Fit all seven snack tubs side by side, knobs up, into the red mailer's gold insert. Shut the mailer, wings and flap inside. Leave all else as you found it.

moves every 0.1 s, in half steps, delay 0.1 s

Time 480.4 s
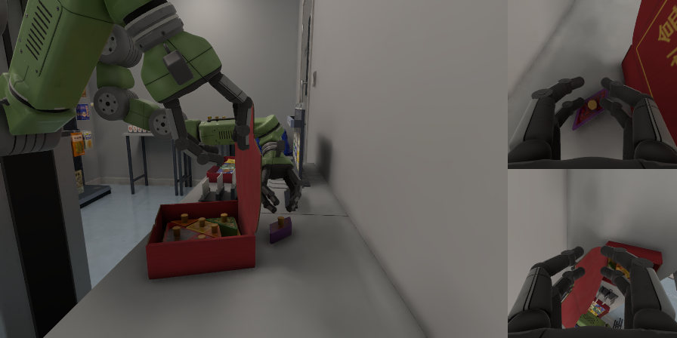C513 R489514346544585530415550483024t518480646i518520647m482520647r482480646e407507356 L517559410512566425401500484024t518520646i518480647m482480646r482520646e432514464

L498514498
L496526499
L496532501
L498528500
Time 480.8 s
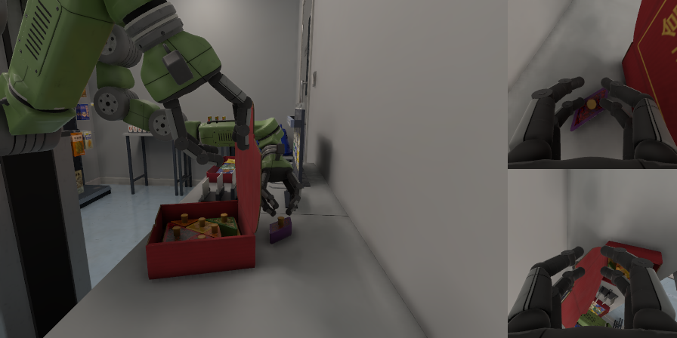C513 R489514346544585530415550483024t518480646i518520647m482520647r482480646e407507356 L516562410512566425401499484024t518520646i518480647m482480647r482520646e432515464

L498518500
hold
hold
hold
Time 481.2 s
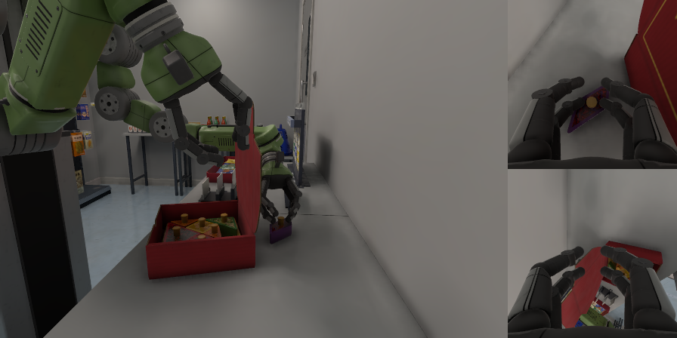C513 R489514346544585530415550483024t518480646i518520647m482520647r482480646e407507356 L516566410512566425401500484024t518520646i518480647m482480647r482520646e433516464

Lt500496500i500505500m500505500r500495500
hold
Lt500496500i500505500
Lt500496500i500505500m500505500r500495500
Lt500496500i500505500m500505500r500495500
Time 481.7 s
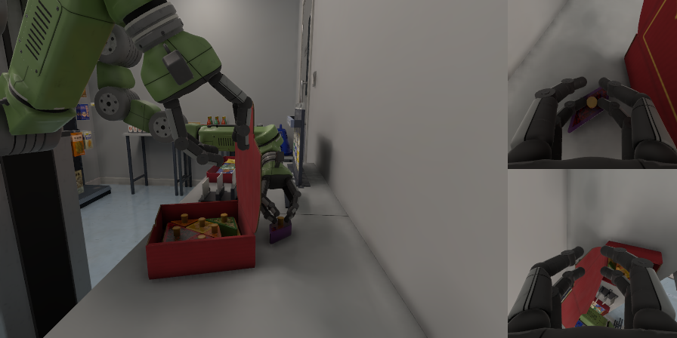C513 R489514346544585530415550483024t518480646i518520647m482520647r482480646e407507356 L516566410512566425401500484016t518516646i518484647m482484647r482516647e432516464

Lt500496500i500505500m500501500r500499500
Lt500496501i500506500r500500499
Lt500496500i500506500m500500499
Lt500495500i500506499
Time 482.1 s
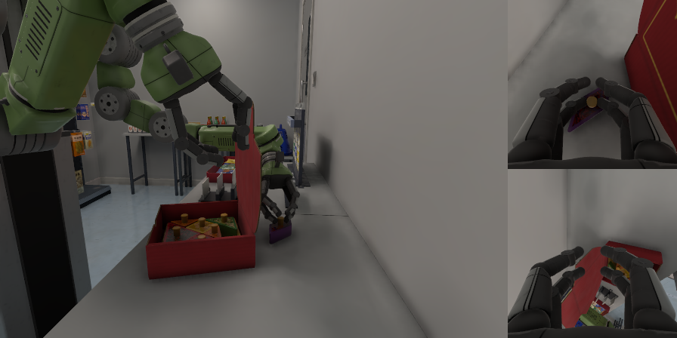C513 R489514346544585530415550483024t518480646i518520647m482520647r482480646e407507356 L516566410512566425401500484006t518511646i518490647m482485647r482515647e432516464

Lt500494500i500504500
Lt500499499i500502499m500503499r500498499
Lt500497498i500507497m500508498r500493498
L502490502t500498498i500506497m500506498r500495498
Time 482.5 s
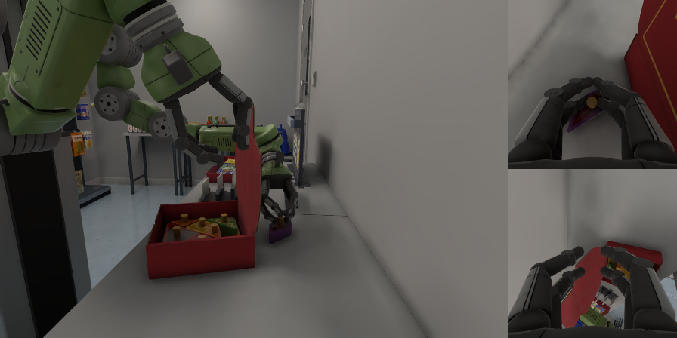C513 R489514346544585530415550483024t518480646i518520647m482520647r482480646e407507356 L516566410512566425401500484000t518507647i518493647m482484647r482516646e432516464

L510474500t500498499r500495499
L533466500i500504498
L565470497
L589486494500494500500
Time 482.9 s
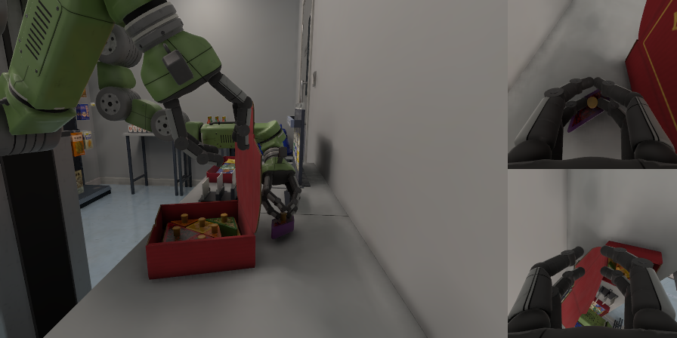C513 R489514346544585530415550483024t518480646i518520647m482520647r482480646e407507356 L519563410512566425401500484000t518508646i518495646m482486646r482515646e435514464

L596502491500484500500
L576518493502482500500
L544526495502484498500
L516524499
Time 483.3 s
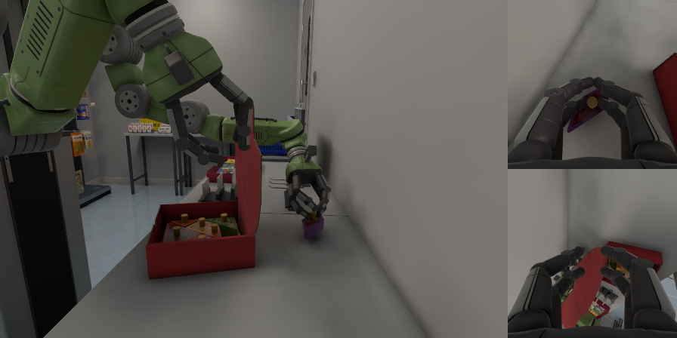C513 R490514346544585530415550483024t518480646i518520647m482520647r482480646e407507356 L538563408517566426403499477000t518508646i518495646m482486646r482515647e451508462

hold
hold
L498500500
hold
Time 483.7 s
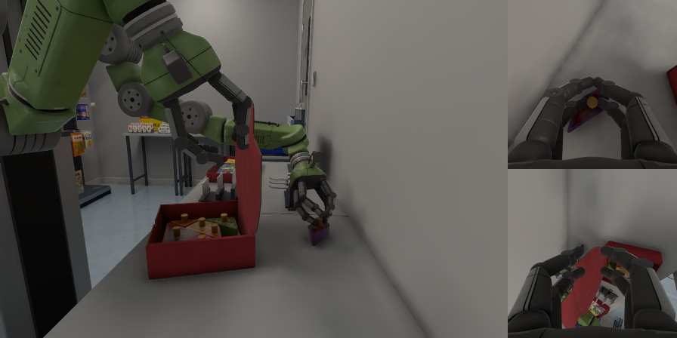C513 R489514346544585530415550483024t518480646i518520647m482520647r482480646e407507356 L540566408520566427404500473000t518508646i518495646m482486646r482515647e453508462

hold
hold
hold
Lt500499499i500502499m500504499r500496499
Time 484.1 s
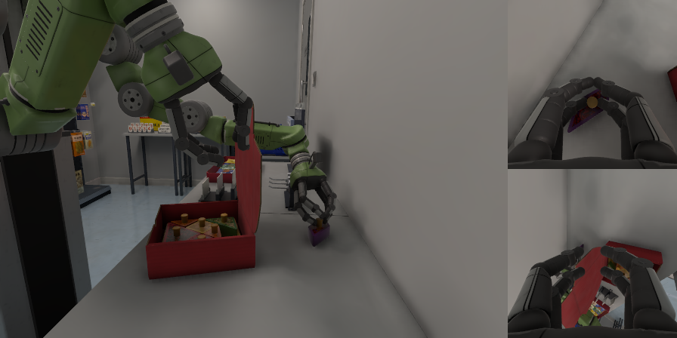C513 R490514346544585530415550483024t518480646i518520647m482520647r482480646e407507356 L541566408520566427404500473000t518508646i518495646m482486646r482515647e453508462

Lt500504500i500495500m500500499r500500499
Lt500510500i500488500m500495500r500504500
Lt500511500i500486500m500494500r500505500
Lr500505500
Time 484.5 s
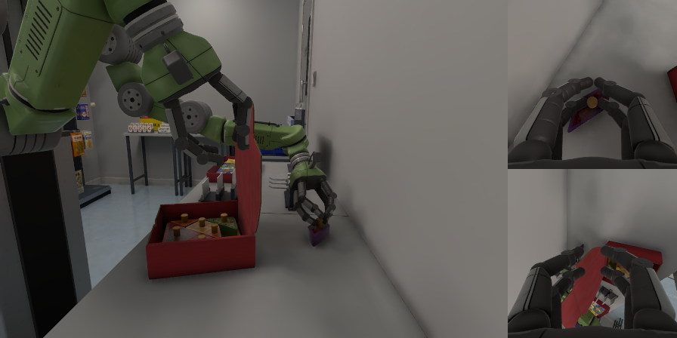C513 R489514346544585530415550483024t518480646i518520647m482520647r482480646e407507356 L540566408520566427404500473001t518510646i518493646m482485646r482515646e452508462

Lt500504500r500503500
Lr500501500
hold
L498490500
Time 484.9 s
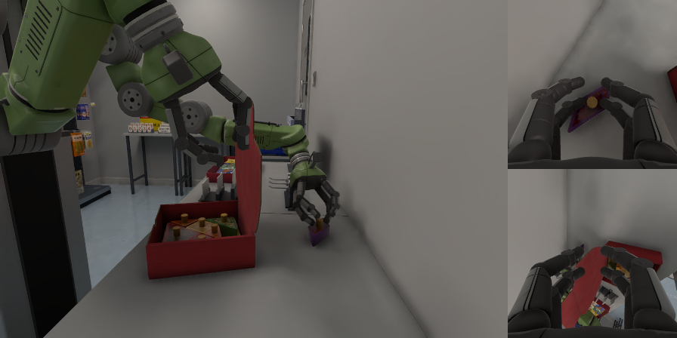C513 R489514346544585530415550483024t518480646i518520647m482520647r482480646e407507356 L540566408520566427404500473024t518520646i518480646m482480646r482520646e453508462

L498476500
L502464498
L509456492
L509458492500498500500
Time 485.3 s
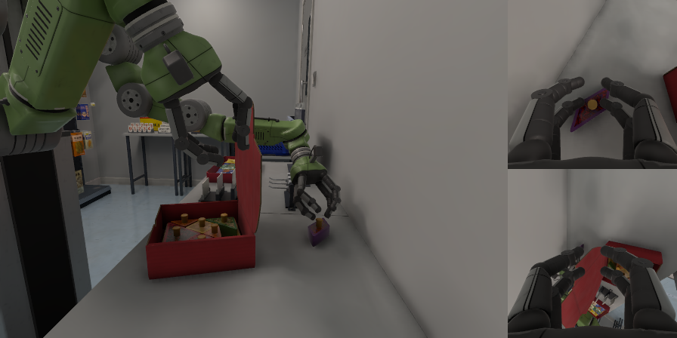C513 R489514346544585530415550483024t518480646i518520647m482520647r482480646e407507356 L541563408520566428404500473024t518520646i518480646m482480646r482520646e452507462

L496472503
L487494509500498500500
L489512508
L495518505500498500500
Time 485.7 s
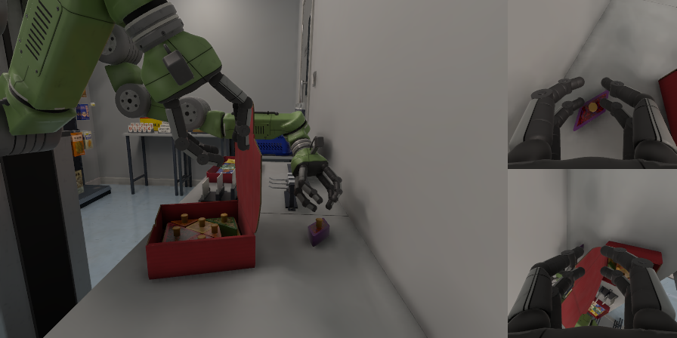C513 R489514346544585530415550483024t518480646i518520647m482520647r482480646e407507356 L541557408521566428404500472024t518520646i518480646m482480646r482520646e451506462

L498510502
hold
hold
hold
L496510501
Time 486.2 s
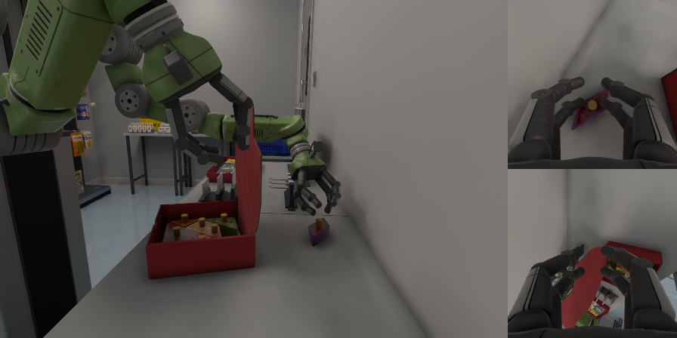C513 R490514346544585530415550483024t518480646i518520647m482520647r482480646e407507356 L541560408522566428404500471024t518520646i518480646m482480646r482520646e451507462

L496526501
L496532501
L498528500
L498516500
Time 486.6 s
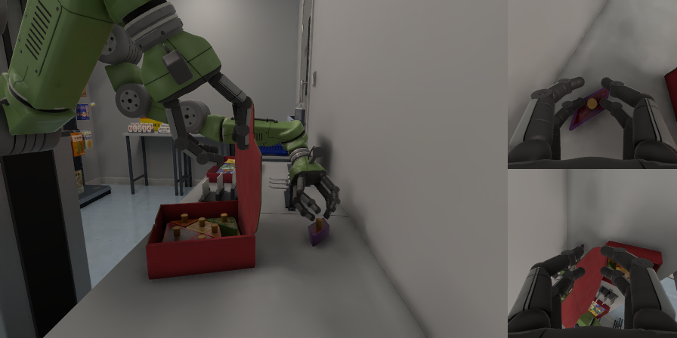C513 R489514346544585530415550483024t518480646i518520647m482520647r482480646e407507356 L540564408522566428404500471024t518520646i518480646m482480646r482520646e451508462

hold
L496498501
hold
Lt500498500i500502500m500503500r500497500
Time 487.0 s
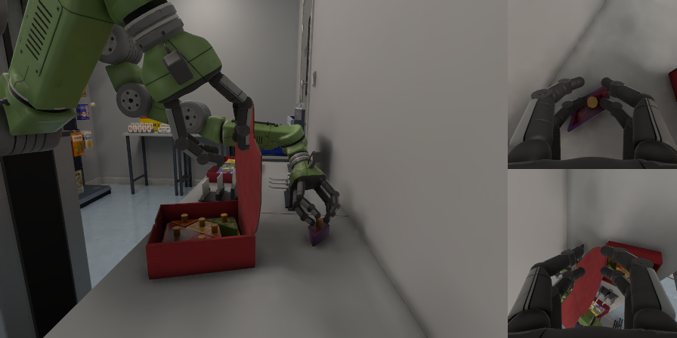C513 R489514346544585530415550483024t518480646i518520647m482520647r482480646e407507356 L540566408522566428404500471024t518520646i518480646m482480646r482520646e451509462

Lt500496500i500504500m500505500r500495500
Lt500496500
Lt500496500i500504500m500505500r500495500
Lt500496500i500504500m500505500r500495500
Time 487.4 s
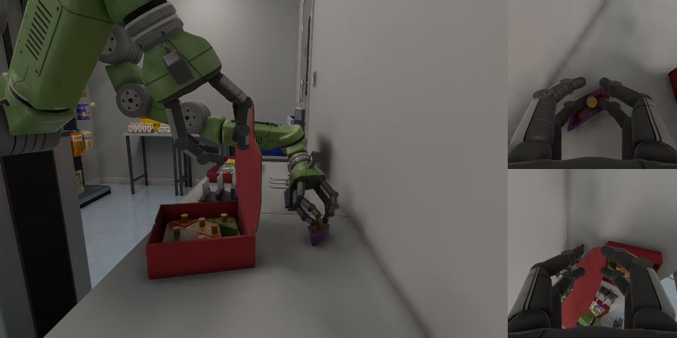C513 R489514346544585530415550483024t518480646i518520647m482520647r482480646e407507356 L540566408522566428404500471018t518517646i518483646m482483647r482517647e451509462

Lt500496500i500504500m500502500r500495500
Lt500496501i500504501m500500499r500500499
Lt500496500i500504500m500500499r500501499
Lt500495500i500505500
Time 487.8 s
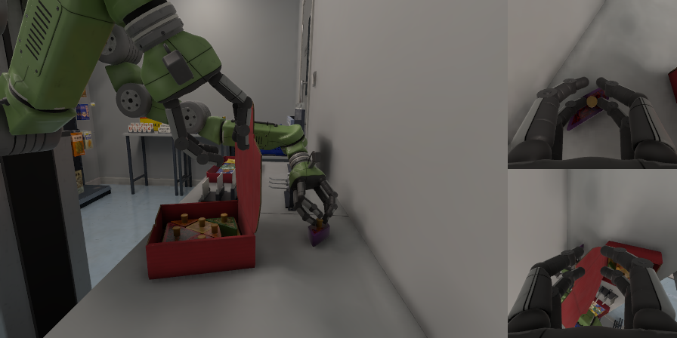C513 R489514346544585530415550483024t518480646i518520647m482520647r482480646e407507356 L540566408522566428404500471009t518512646i518487646m482484647r482515647e451509462

Lt500495500i500506500
Lt500495500
Lt500498500
Lt500497498i500505497m500506498r500494498
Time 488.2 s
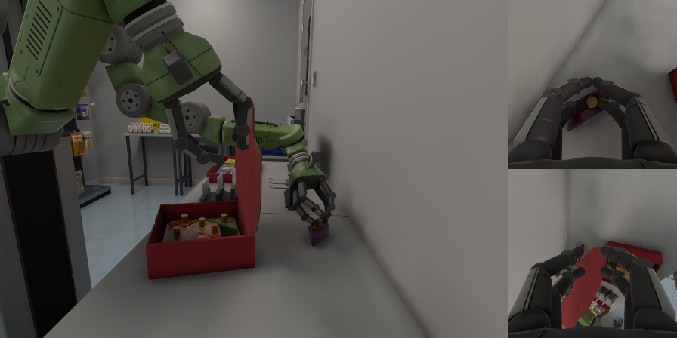C513 R489514346544585530415550483024t518480646i518520647m482520647r482480646e407507356 L540566408522566428404500471000t518506647i518492647m482484646r482516646e451509462

Lt500496497i500508496m500509497r500491497
L496494501t500498498i500504497m500505498r500495498
L492480502t500497499i500504498m500505499r500495499
L480468502500504498500
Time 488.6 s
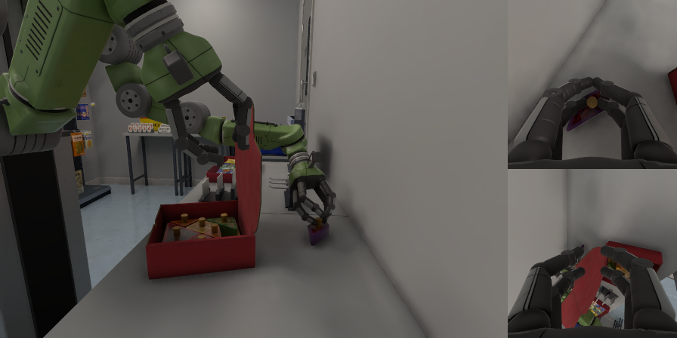C513 R490514346544585530415550483024t518480646i518520647m482520647r482480646e407507356 L540566408522566428404500471000t518506646i518494646m482486646r482515646e451509462

L450468506500510498500
L420480510500516500500
L406496511498514502500
L408510510
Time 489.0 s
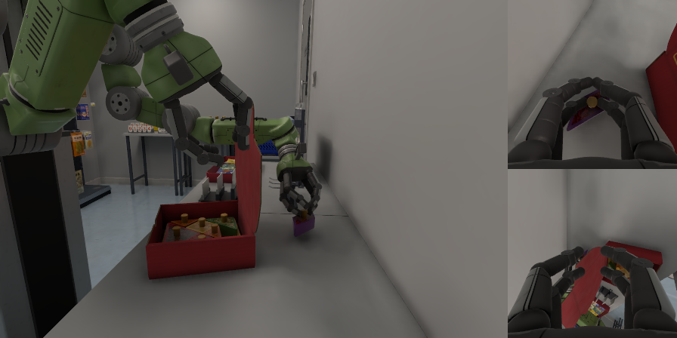C513 R490514346544585530415550483024t518480646i518520647m482520647r482480646e407507356 L531561409518566427403501477000t518506646i518493646m482485647r482515647e443511463

L434524507498504500500
L464530503500506500500
L488520500
L496508501
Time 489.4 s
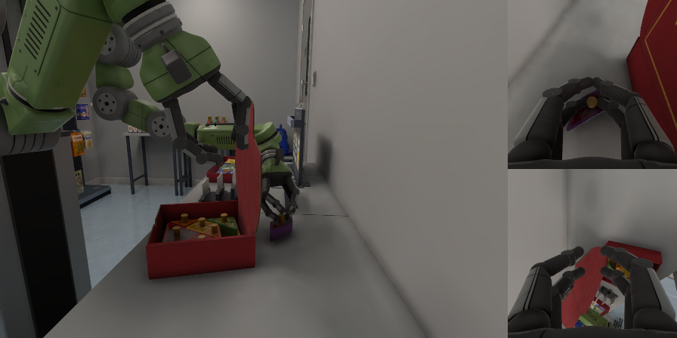C513 R489514346544585530415550483024t518480646i518520647m482520647r482480646e407507356 L517566410514566426402500481000t518506646i518493646m482485647r482515647e431516464

hold
hold
hold
hold
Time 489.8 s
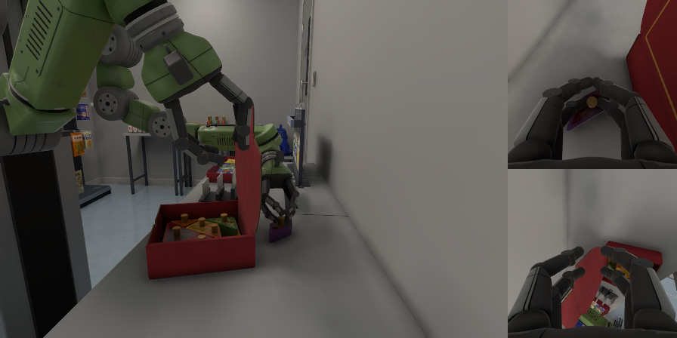C513 R489514346544585530415550483024t518480646i518520647m482520647r482480646e407507356 L517566410514566426402500482000t518506646i518493646m482485647r482515647e432516464

hold
Lt500498498
Lt500499499i500502499m500504498r500496498
L498498500t500506500i500495500m500500499r500499499
Lt500512501i500488501m500496500r500504500
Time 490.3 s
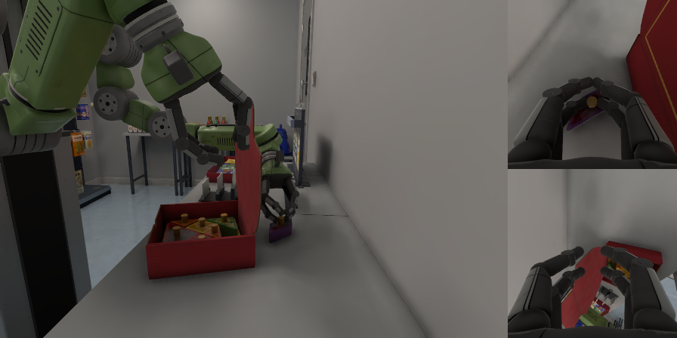C513 R490514346544585530415550483024t518480646i518520647m482520647r482480646e407507356 L517566410514566426402500482000t518507646i518493646m482485647r482515647e432516464

Lt500513500i500486500m500495500r500505500
Lt500509500i500490500m500495500r500505500
Lt500504500i500495500m500497500r500503500
Lt500501500m500499500r500501500
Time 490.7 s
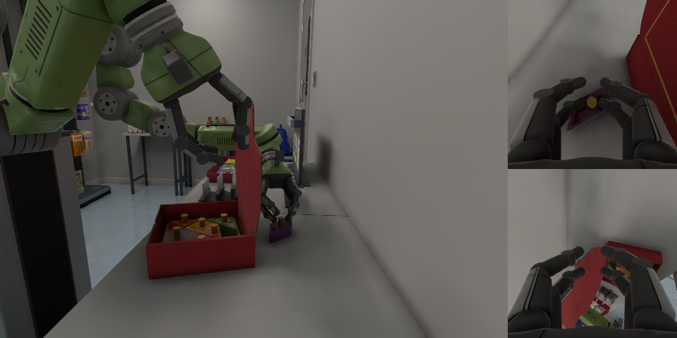C513 R489514346544585530415550483024t518480646i518520647m482520647r482480646e407507356 L517566410514566426402500482022t518519646i518481646m482481646r482519646e432516464

hold
L498490500
L498474500
L500460508
L504452520
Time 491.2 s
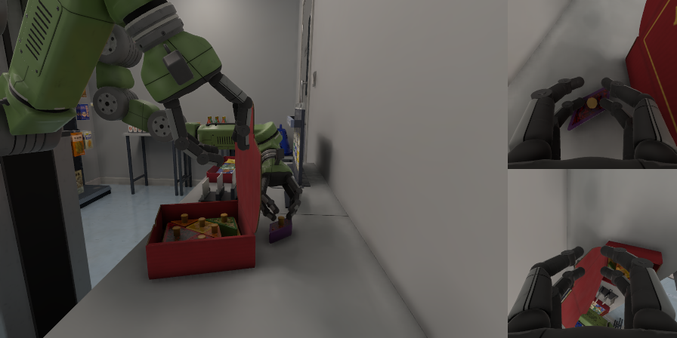C513 R489514346544585530415550483024t518480646i518520647m482520647r482480646e407507356 L517564410514566426402500482024t518520646i518480646m482480646r482520646e431515464

L503458516
L497474496498504500500
L493496485
L493518487
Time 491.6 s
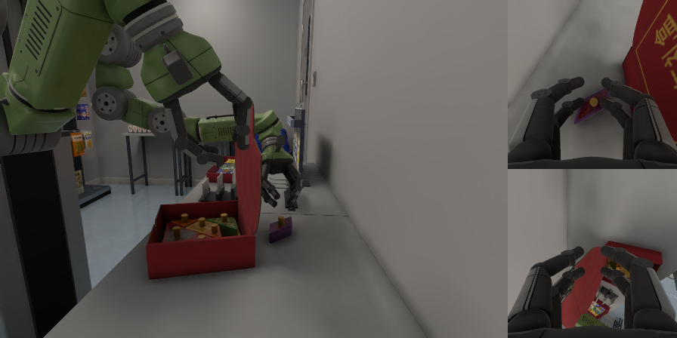C513 R489514346544585530415550483024t518480646i518520647m482520647r482480646e407507356 L517556412513566426402500483024t518520646i518480646m482480646r482520646e432513465

L495522495
L498512498
hold
hold
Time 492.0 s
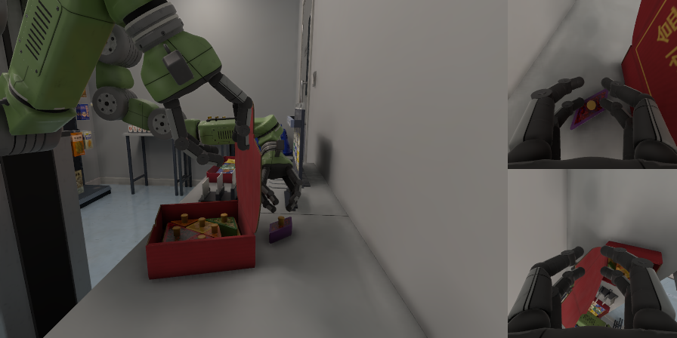C513 R489514346544585530415550483024t518480646i518520647m482520647r482480646e407507356 L517559410512565425401500483024t518520646i518480646m482480646r482520646e432514465

hold
L498512502
L500528502
L500534502
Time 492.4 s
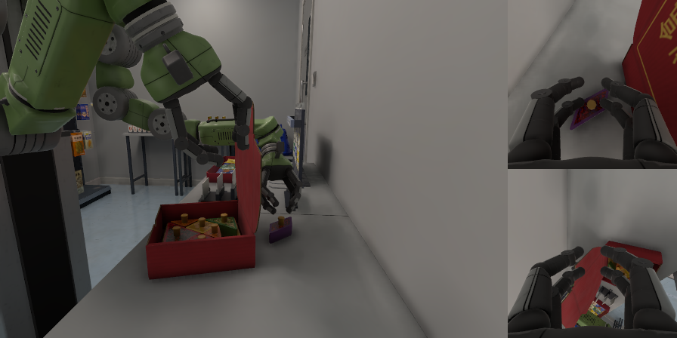C513 R489514346544585530415550483024t518480646i518520647m482520647r482480646e407507356 L517561410512565425401500483024t518520646i518480646m482480646r482520646e432514465

L498528500
L498516500
hold
hold
